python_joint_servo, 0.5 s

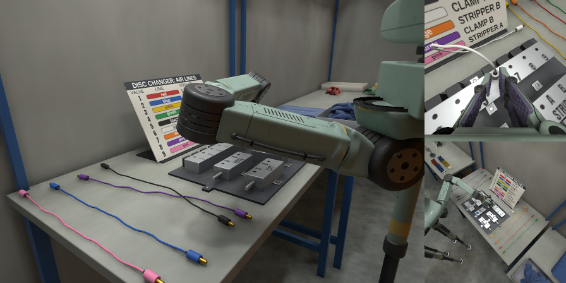R joints -20 104 80 124 105 63 -56, 581 -408 79, 33 -56 -76, -85 -53 2, 15. Torso joints 604. Base. Camera 438 567 362, 22 -93 -31, -97 -22 -2
arm.servo_j([-0.346, 1.818, 1.402, 2.173, 1.834, 1.103, -0.979])
arm.gripper.move(0.015)
torso.move(0.604)
base.move(0.000, 0.000, 0.000)

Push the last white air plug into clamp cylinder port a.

arm.servo_j([-0.343, 1.822, 1.399, 2.166, 1.816, 1.110, -0.971])
arm.gripper.move(0.025)
